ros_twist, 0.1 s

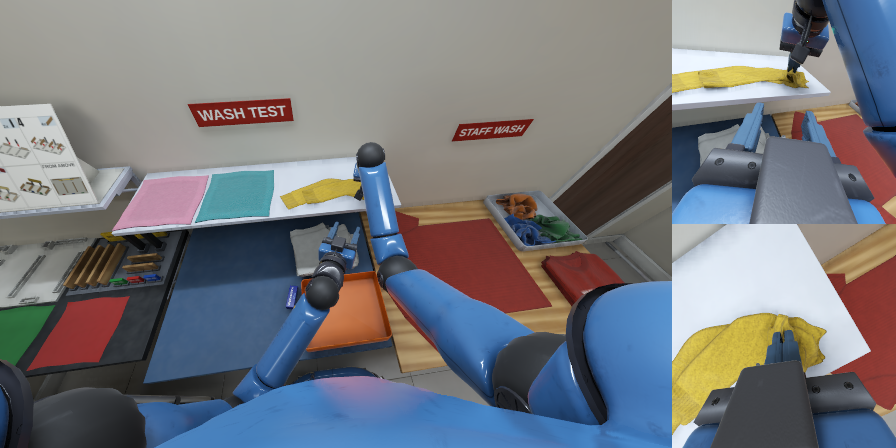R 715 -191 1203, 48 -16 -86, -32 -95 0, 4. L 503 -82 1216, 91 -38 -18, -39 -92 0, 56. Base. Head -6 52. Camera 105 -8 1761, 61 -7 -79, -11 -99 0

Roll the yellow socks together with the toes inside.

right_twist: {linear: {x: 0.026, y: 0.062, z: -0.044}, angular: {x: 0.00, y: 0.00, z: 0.00}}
right_gripper: {position: 0.007}
left_twist: {linear: {x: 0.000, y: 0.000, z: 0.000}, angular: {x: 0.00, y: 0.00, z: 0.00}}
left_gripper: {position: 0.056}
cmd_vel: {linear: {x: 0.000, y: 0.000}, angular: {z: 0.00}}
head: {pan: 0.00, tilt: 0.00}
